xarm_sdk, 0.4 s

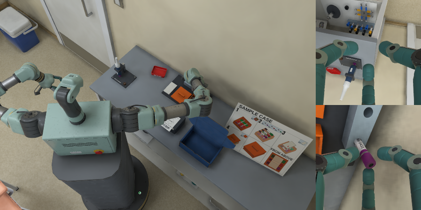R 455 -650 87, 28 -38 -88, 53 -70 47, 30, tips 0 -23 147, 20 11 147, -20 12 147. L 423 236 184, 12 -40 -91, 19 91 -38, 33, tips 0 25 147, 21 -12 146, -21 -12 146. Base. Camera -481 -303 1533, 49 -3 -87, -6 -100 1
right.set_servo_cartesian([455.2, -649.8, 87.0, 152.1, 0.2, 37.1])
right.set_gripper_position(177)
right.move_thumb(0.0, -23.0, 146.7)
right.move_index(19.6, 11.3, 146.8)
right.move_middle(-19.6, 11.5, 146.8)
left.set_servo_cartesian([422.6, 235.8, 183.6, -157.4, 10.4, 172.8])
left.set_gripper_position(199)
left.move_thumb(0.0, 25.0, 146.8)
left.move_index(21.3, -12.2, 146.4)
left.move_middle(-21.2, -12.1, 146.4)
base.move(0.0, 0.0, 0.0)

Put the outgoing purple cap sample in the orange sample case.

right.set_servo_cartesian([455.3, -649.9, 87.0, 152.0, 0.2, 37.1])
right.set_gripper_position(98)
right.move_thumb(0.0, -18.1, 145.7)
right.move_index(14.2, 8.4, 145.9)
right.move_middle(-14.1, 8.6, 145.9)
left.set_servo_cartesian([422.7, 235.6, 183.7, -157.4, 10.5, 172.8])
left.set_gripper_position(200)
left.move_thumb(0.0, 24.9, 146.2)
left.move_index(21.5, -12.4, 146.5)
left.move_middle(-21.5, -12.4, 146.5)
